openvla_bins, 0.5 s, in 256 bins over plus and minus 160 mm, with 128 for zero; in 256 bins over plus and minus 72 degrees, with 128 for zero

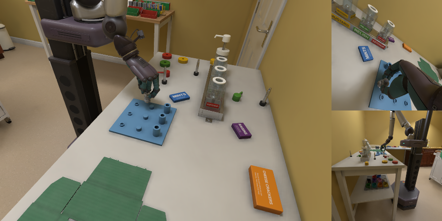R -67 -67 662, -7 78 63, 88 35 -33, 18, tips 15 29 125, 24 61 125, 6 64 125, -10 41 62, -21 39 56. Base. Camera 1289, 7 -77 -63

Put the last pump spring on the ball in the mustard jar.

201 76 139 128 128 128 10 128 128 128 128 128 128 128 128 128 128 129 127 127 129 127 128 128 128
